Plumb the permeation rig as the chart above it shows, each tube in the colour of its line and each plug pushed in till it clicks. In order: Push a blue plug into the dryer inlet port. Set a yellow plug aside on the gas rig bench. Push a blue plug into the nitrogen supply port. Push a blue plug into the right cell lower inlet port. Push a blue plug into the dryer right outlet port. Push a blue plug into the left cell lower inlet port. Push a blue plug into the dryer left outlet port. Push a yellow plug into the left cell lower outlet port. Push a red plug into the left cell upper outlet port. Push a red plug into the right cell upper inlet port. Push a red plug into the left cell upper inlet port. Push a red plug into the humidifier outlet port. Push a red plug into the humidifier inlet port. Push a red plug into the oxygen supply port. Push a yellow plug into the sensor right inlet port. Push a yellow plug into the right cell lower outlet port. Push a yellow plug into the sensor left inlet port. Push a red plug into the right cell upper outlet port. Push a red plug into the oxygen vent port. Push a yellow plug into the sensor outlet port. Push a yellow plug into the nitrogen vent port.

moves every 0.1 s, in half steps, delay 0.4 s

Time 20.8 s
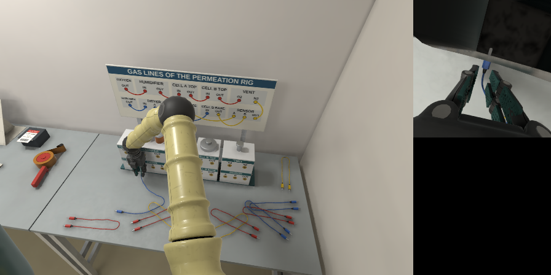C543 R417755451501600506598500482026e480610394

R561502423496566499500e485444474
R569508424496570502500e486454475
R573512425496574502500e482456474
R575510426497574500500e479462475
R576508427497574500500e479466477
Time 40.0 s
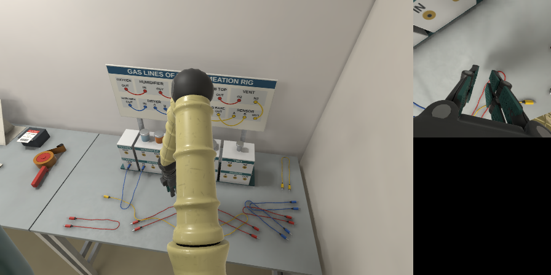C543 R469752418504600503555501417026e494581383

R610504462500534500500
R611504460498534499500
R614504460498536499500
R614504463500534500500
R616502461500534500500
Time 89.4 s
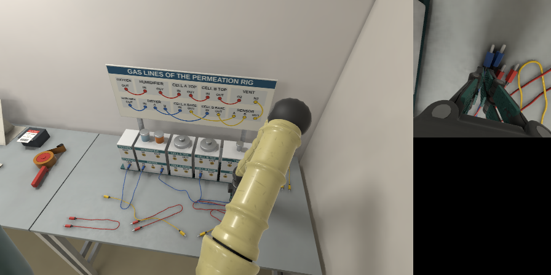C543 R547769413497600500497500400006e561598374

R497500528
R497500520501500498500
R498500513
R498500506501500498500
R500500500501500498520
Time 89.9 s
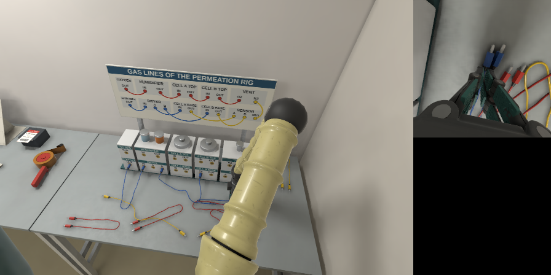C543 R547769417499600499496499400006e560599376

hold
hold
R498500499
hold
hold
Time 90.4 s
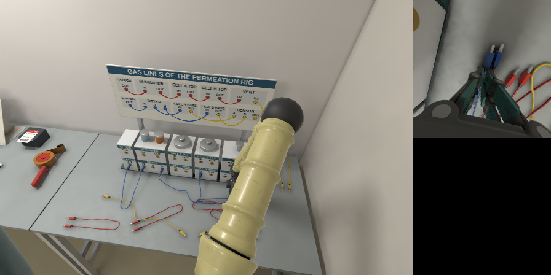C543 R547769420500600500496500400012e557599377

hold
hold
hold
hold
hold
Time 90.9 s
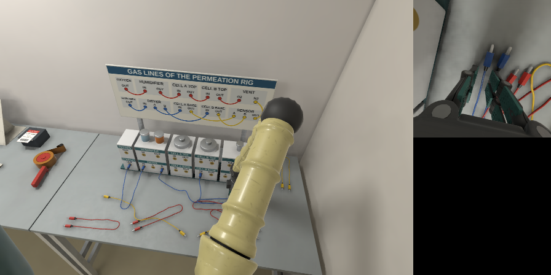C543 R547769420500600500496500400026e557599377

hold
hold
hold
R504502498500498497500
R511504498
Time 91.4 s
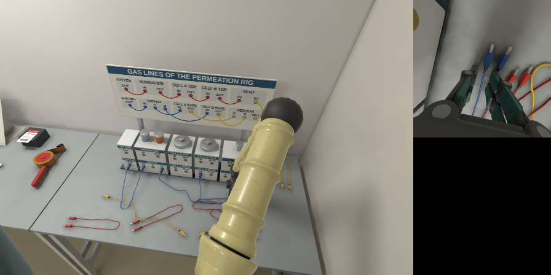C543 R547769420500600500496500400026e557599377

R513506499499496494500
R511508498
R508508499501498496500
R506506499501500498474
hold
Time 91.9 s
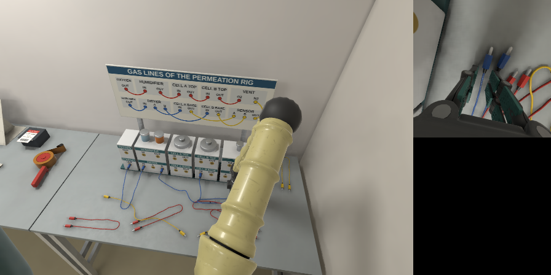C543 R548770420502600500498500400026e557599378

hold
hold
hold
hold
R497502500
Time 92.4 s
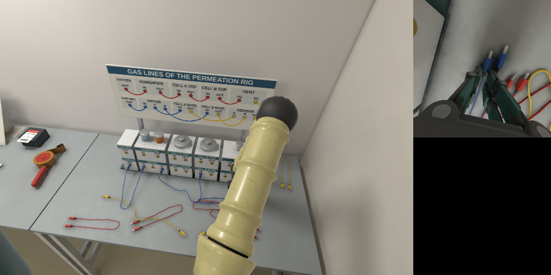C543 R549770420504600499499499400013e554599379

hold
R497498500e501498498
R497488500e504492495
R488472499500496500500e499478492
R475456497500488500500e491464488
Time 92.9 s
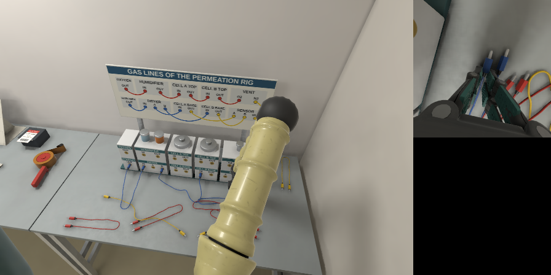C543 R550770420504600500499500400012e554599379

R456448492501480498500e478456489
R433446493501472498500e467452491
R412448492500462500500e454452496
R398452490498454499500e446458500
R391456489498452499500
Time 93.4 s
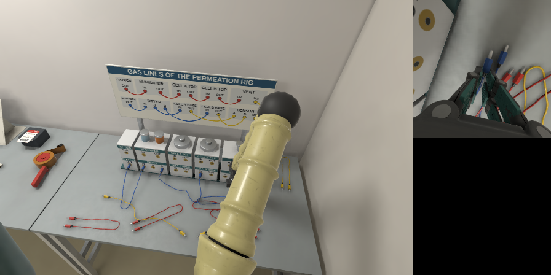C543 R546764419504600500505500400012e554594377

R391460489499450502500
R391464497499450502500
R393474503500450500500e464490506
R392486512500450500500
R393498521499450502500
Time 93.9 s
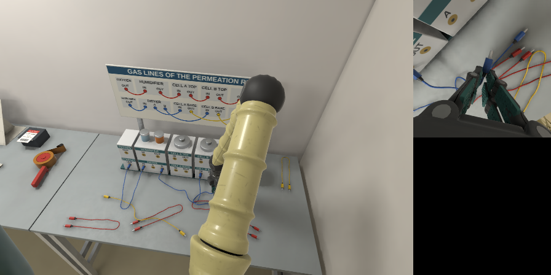C543 R520751417504600502543500410012e539582376

R394504529499450502500
R398510534502452501500e473536527
R400512535502452501500
R404514536500454503500
R420516538500462503500
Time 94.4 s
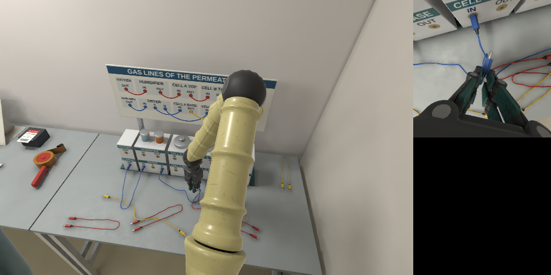C543 R493746420503600503577499437012e528580379

R442522539502470501500
R464524538502480501500e490544520
R484524535502490501500e503542517
R499522529e503532512
R501514518
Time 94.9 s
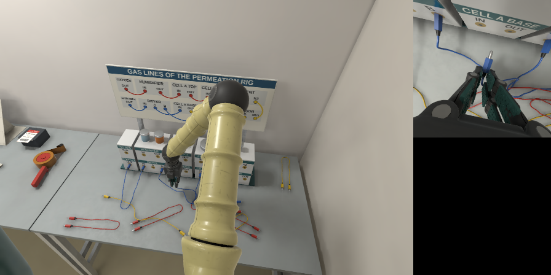C543 R466750431501600503597499478012e520592387

R501508508
hold
hold
hold
hold
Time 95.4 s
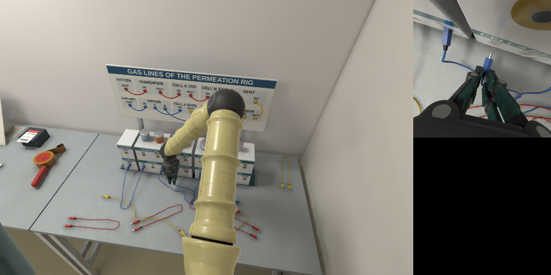C543 R463756439501600504599500485012e518601391

hold
R501500508494498501500
R504500515489498502500
R504500518
R504500515
R498498509508500499500
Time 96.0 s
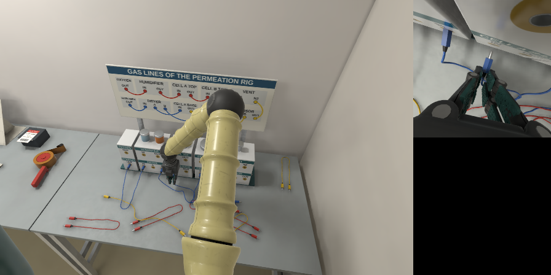C543 R463756439501600504599500484012e518601391

R500498507517500497500
R500498510514500498500
R501498516508500499500
R503500517
R503500522
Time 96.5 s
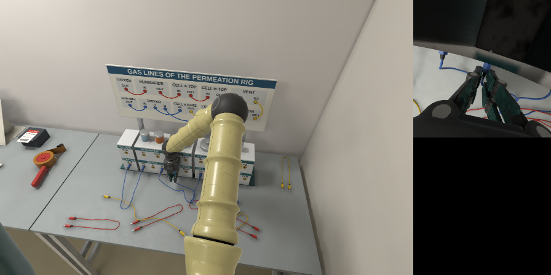C543 R464757443500600502599500486012e522605392

hold
hold
R502496504
R501496498500500500500
R500496497
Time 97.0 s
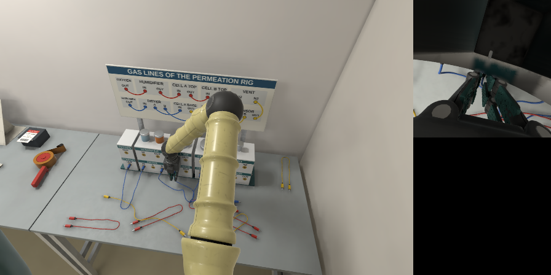C543 R464757445501600506599500486012e518603392

hold
hold
R500498497501502498514
R500498497502502501509
R501498498502500501500e508502499
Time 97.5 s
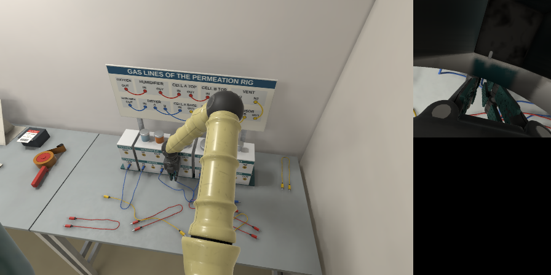C543 R464757445501600506599500486012e518603392

hold
R499496494
R497488488
R501480476500504500500
R509474464500510500500
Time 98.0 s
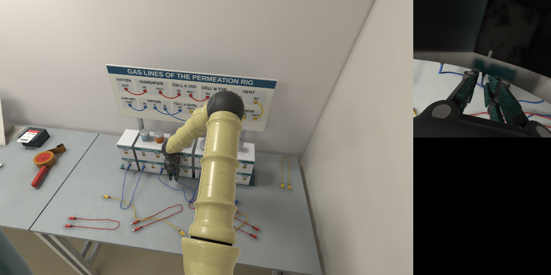C543 R464757445501600507599500486021e519603392

R529472457498520499500
R555478456498532499500e518456479
R576488457499546502500e528462479
R596496461497556500500e531466478
R605500465497560500500e530470480
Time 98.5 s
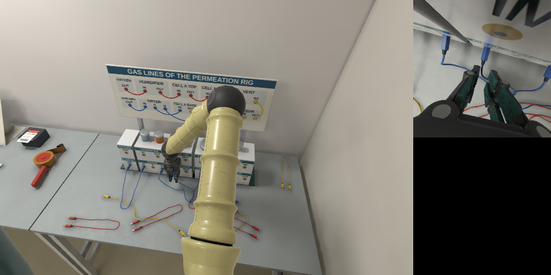C543 R466752439501600507598500480021e518597390

R610502469497562500500e533474479
R610502469497562500500e537480480
R610502469498562499500e540484480
R613504471498562499500
R613510471497562500500
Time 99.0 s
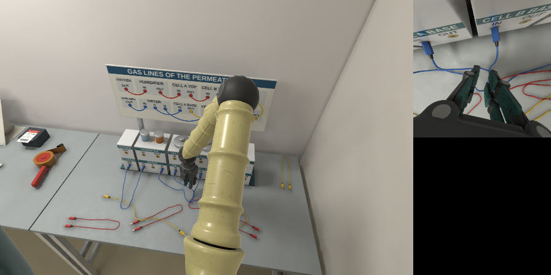C543 R490750428503600505577501436021e525586383

R612516473499560502500
R609522476500558500500e546510489
R594526480498550499500e542516494
R575526483498538499500e534518498
R548522488501524498500e519516501
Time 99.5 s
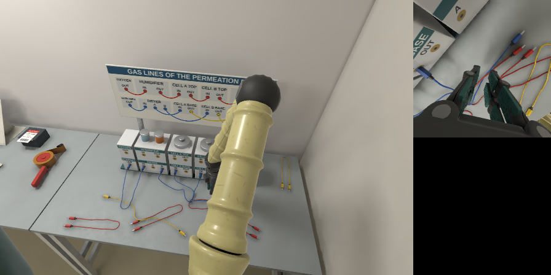C543 R518751420504600501534500406021e537582378

R522516494501514498500e504512505
R507508498e496506505
Re495502504
R498498499
hold
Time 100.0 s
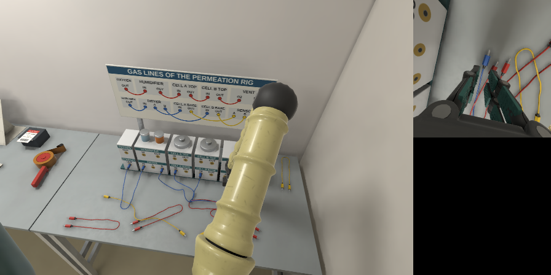C543 R542758415504600500492500400021e549586375

hold
hold
R499508502
R499518502
R499530502500498500500
R500538500
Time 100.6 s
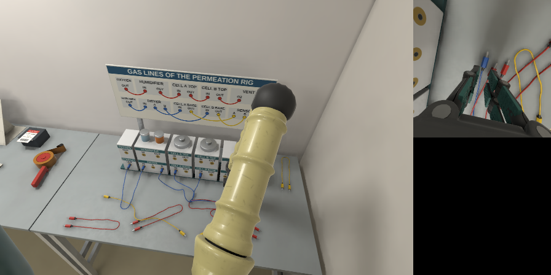C543 R542759415504600500490500400021e548587376

R500538500500498500500
R499530502
R498520499
R498512499
hold
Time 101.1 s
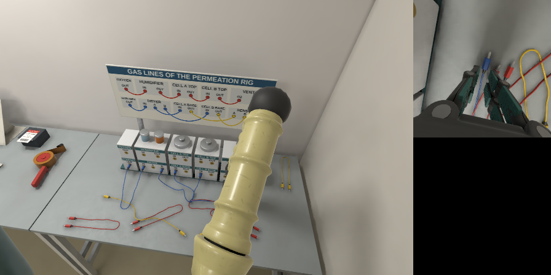C543 R542765415504600500491500400021e547593379

R498504499500500500479
hold
hold
hold
hold
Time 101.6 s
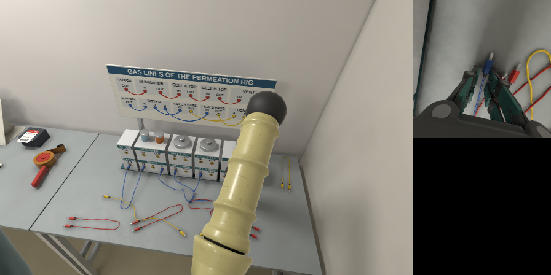C543 R542770415504600500492500400021e546597382

hold
R500492500
R497480500
R484464498500494500500
R466450500500488500500e489460484
R442444502500480500500e475454487
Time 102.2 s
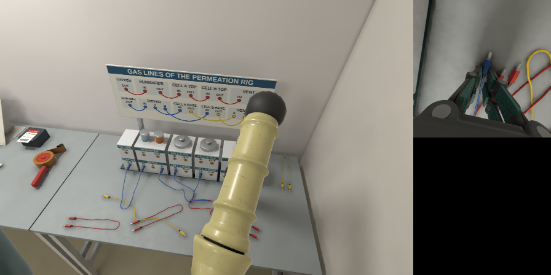C543 R542770415504600500492500400013e546597382

R419442505498470499500e463454490
R405448507500464497500e452458494
R394452506500460500500e451464496
R391456507500460500500e452470497
R388460507500460500500e457476498
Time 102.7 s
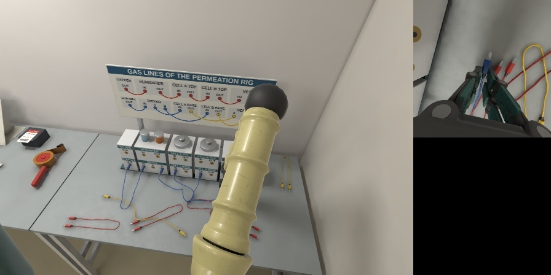C543 R535760416503600500501500400013e543588379

R388470507499460502500e453486503
R388478507499460502500e455494507
R388488507500460500500e454504511
R387496509502460501500
R387498509500458503500
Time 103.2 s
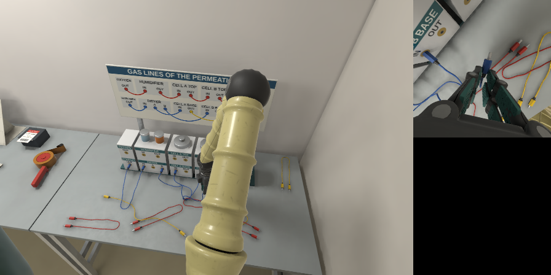C543 R510748418504600502534500406013e528578378

R384498509499458502500e454520518
R389502513500460500500e459526519
R391504519502460501500
R393508528500460503500
R397512536500460503500
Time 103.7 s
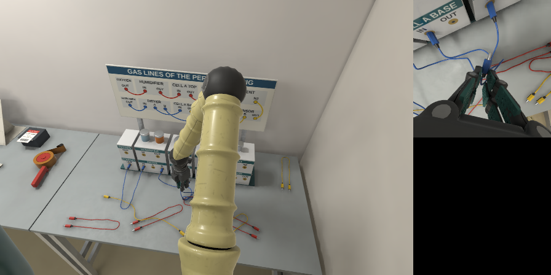C543 R475745421503600503570500429013e513579381

R404516543502460501500e470556527
R414518546502464501500e473560527
R432522549502472501500e475560524
R454526548502480501500
R476528542502488501500
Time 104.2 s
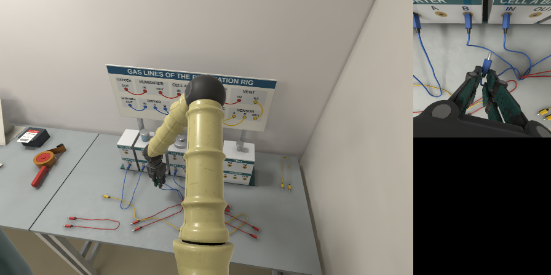C543 R445746428502600503592499461013e501589388

R494526535
R501518526
R501510516
R501504506
hold
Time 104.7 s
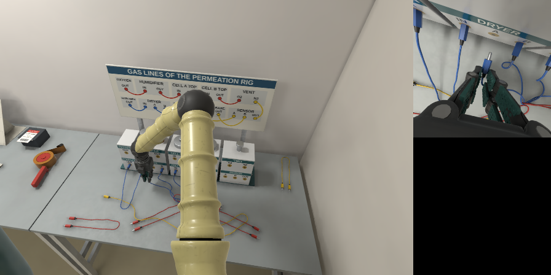C543 R429753440501600503599499484013e495605394

hold
hold
hold
R501498508494500501500
R504496518492502501500
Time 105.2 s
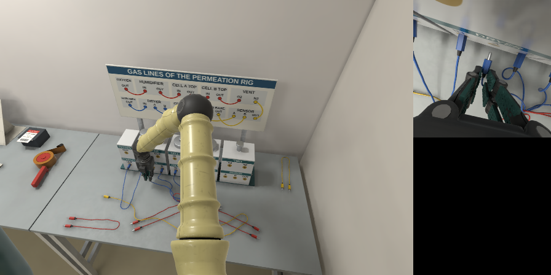C543 R429756444501600504599500484013e495608395

R505498521
R503502517
R500500510508500499500
R500500507517500497500e478478493
R501500508514500498500
R502500514508500499500
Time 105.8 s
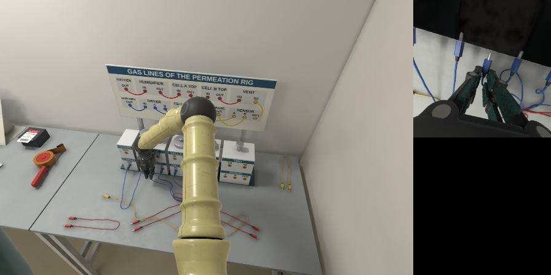C543 R430756447500600500599500483013e498612396

R504500518
R503498520
R503498517
hold
R502498504
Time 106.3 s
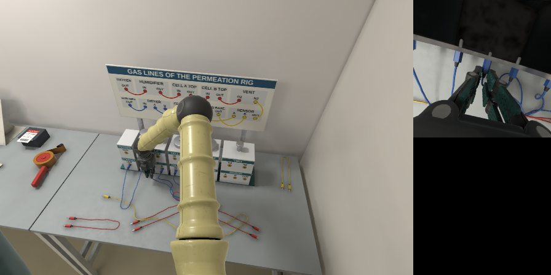C543 R430756449501600507599500484013e495610395

R500498497
R501498496
R501498496500500500500
hold
hold
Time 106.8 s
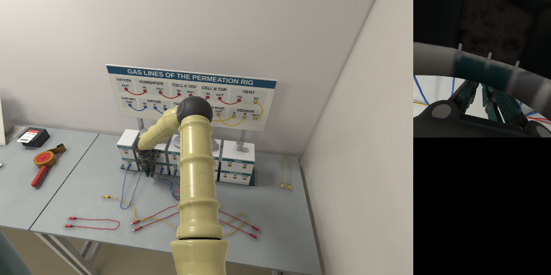C543 R431756451501600508599500484013e495611396

R498498496500502500515
R500498497500502500512
hold
hold
R500500497
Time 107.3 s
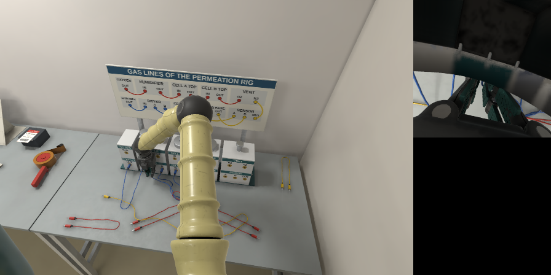C543 R431756451501600508599500484013e495610395

R499494492
R496486485
R492478474500494500500
R483474463500486500500
R469474455498474499500e499476492
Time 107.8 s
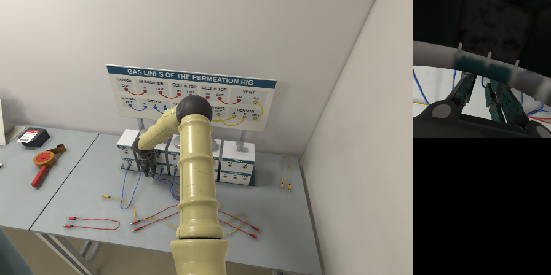C543 R431756451501600508599500483026e494610395

R457478451498460499500e496486495
R444486454498448499500e493500500
R435494457498438499500e489514504
R431500459498434499500e485522507
R430502463497432500500
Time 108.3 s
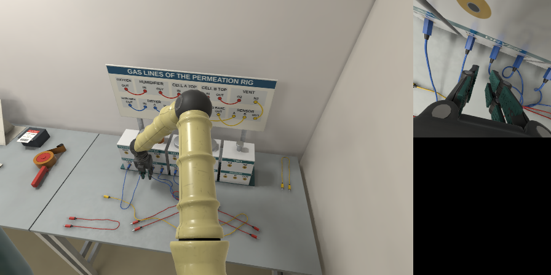C543 R428751444500600508600500491026e494603393

R428506467497432500500
R428512467498432499500e471540509
R425516467500432500500e467542508
R425518470500434500500e464542506
R430522473500438500500e462544504
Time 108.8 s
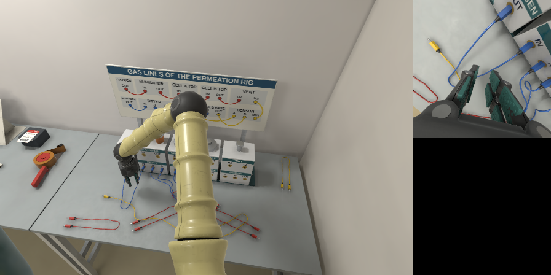C543 R411749432498600506590499544026e490607394

R439524478500446500500e460544503
R453524483500460500500e469538502
R468522486500472500500e477528501
R483518493500486500500e487520501
R495514496500496500500
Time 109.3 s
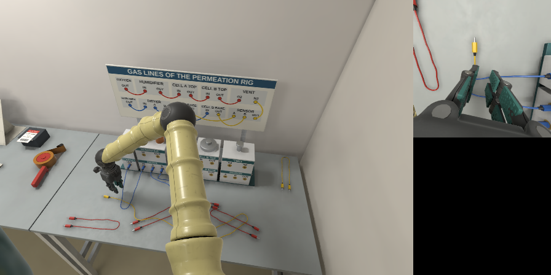C543 R389754423496600502540500592026e480618396

R498506499
R499500502502500501500
hold
hold
hold
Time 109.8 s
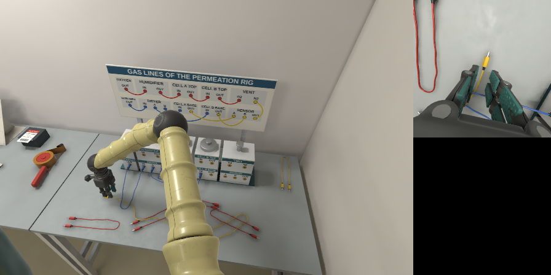C543 R381759420496600500518501598026e474626396

hold
hold
R501500498
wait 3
R501508498
R503518500
R503532500
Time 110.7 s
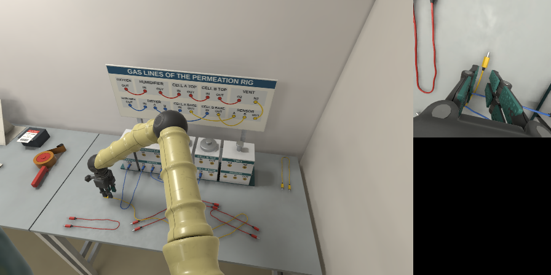C543 R381760420496600501518500598026e474625396

R500540500
R500540500
R500532500e496524502
R501520498e500520503
R501512498
hold
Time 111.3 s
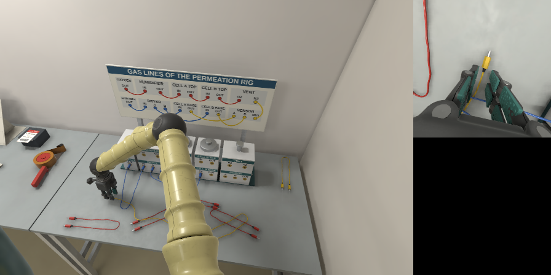C543 R382766420496600501518500598026e473629397

R500506500
R500506500500500500490
R500506500500500500490
R500506500500500500479
hold
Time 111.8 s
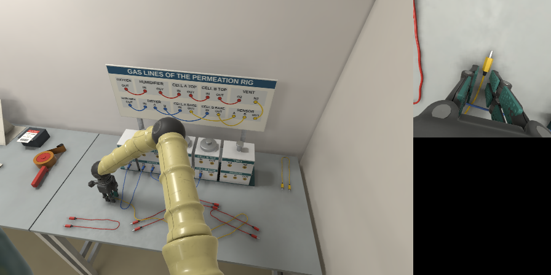C543 R382771420496600501518500598026e472633397

hold
hold
R499494502
R500480500
R500458497500502500500
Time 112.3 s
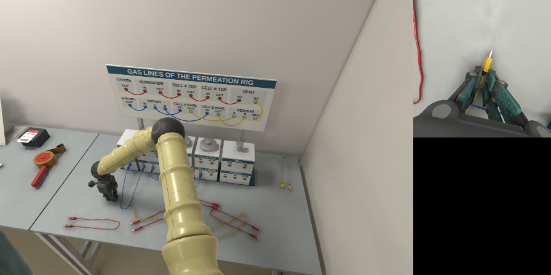C543 R382771420497600501518500598013e472633397

R499444487500504500500
R496450465500510500500e505452494
R495468442500516500500e496458492
R502492420500524500500e484458488
R514508406498530499500
R539512410498534499500
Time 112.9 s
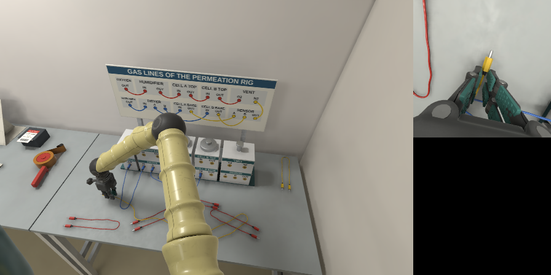C543 R382763419496600501519500598013e473626396

R564506423498536499500e501446486
R589498439497538500500e523444489
R608492455497536500500e537442490
R614486470498536499500e546444492
R613484481498536499500e553450492
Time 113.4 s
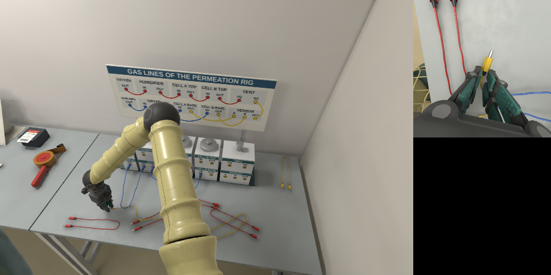C543 R384761400496600502539499592013e468613392

R613480499498538499500e565454493
R614480510498538499500e576460494
R616478518498536499500e585464493
R613478521500536497500e588468492
R611476525500536497500e592470490
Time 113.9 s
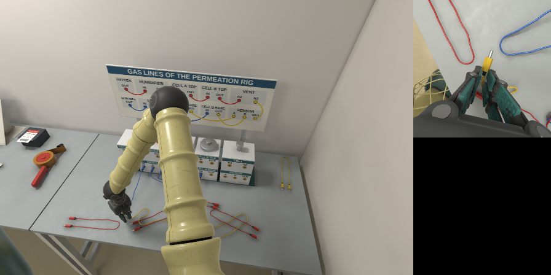C543 R413758386496600503571500571013e478597389

R605478530501536498500e591476488
R594484544500536500500
R584490564498538499500
R570494587500536497500e575512496
R559498598501536498500e573524499
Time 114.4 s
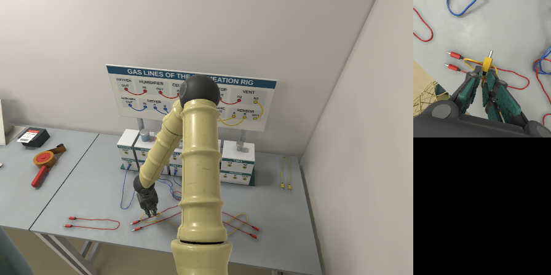C543 R444752391498600503591500542013e501587387

R554500602500536500500e563530502
R551502602500534500500e549532504
R541508592501526498500e534534508
R531516580503518500500e520536510
R519520561503512500500e509534512
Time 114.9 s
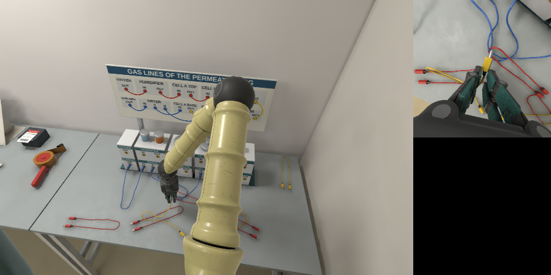C543 R466750409500600503600500508013e524588384

R509522542
R504518528
R501512516
hold
hold
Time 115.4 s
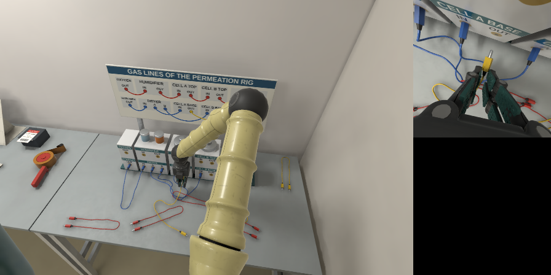C543 R477752432500600503599500486013e534598386

hold
hold
hold
R500500500
hold
